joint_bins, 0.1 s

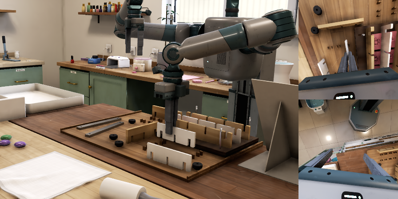R joints 91 46 -60 123 -71 115 -98, 468 -231 273, 0 0 -100, 0 100 0, 128. L joints 106 54 -119 92 -81 73 -36, 630 417 67, 0 0 -100, -94 -33 0, 5. Torso joints 705. Base. Camera 1249 1432 425, -46 -87 -21, -89 46 3

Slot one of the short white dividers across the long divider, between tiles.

128 128 128 128 128 128 128 255 136 131 128 135 130 133 159 0 128 128 128 128
